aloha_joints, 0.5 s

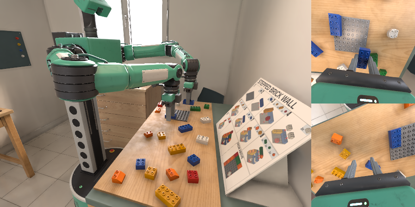R joints 88 41 -93 105 -93 85 -107, 568 -175 89, 1 1 -100, 14 99 1, 44. L joints 96 21 -104 86 96 -78 59, 630 53 89, 1 0 -100, 9 100 0, 31. Torso joints 631. Base. Camera 689 -795 406, -28 89 -37, 96 30 -1
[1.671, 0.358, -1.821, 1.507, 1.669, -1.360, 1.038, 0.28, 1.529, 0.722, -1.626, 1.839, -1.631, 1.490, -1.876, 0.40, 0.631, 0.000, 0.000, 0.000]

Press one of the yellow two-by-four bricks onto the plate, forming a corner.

[1.640, 0.155, -1.817, 1.417, 1.665, -1.342, 1.205, 0.00, 1.526, 0.931, -1.620, 1.761, -1.620, 1.490, -2.056, 0.40, 0.631, 0.000, 0.000, 0.000]
